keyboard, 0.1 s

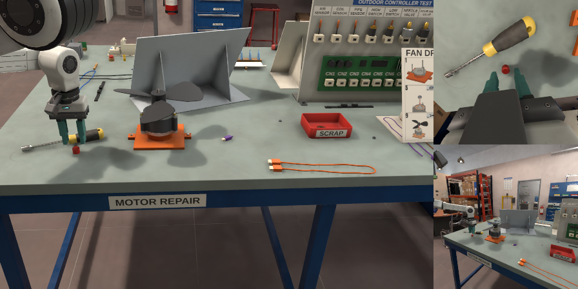R -381 552 944, 1 100 0, 99 -1 10, 36. Base. Camera 1479, 2 51 86, 100 -4 0

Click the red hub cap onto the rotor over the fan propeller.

> f6
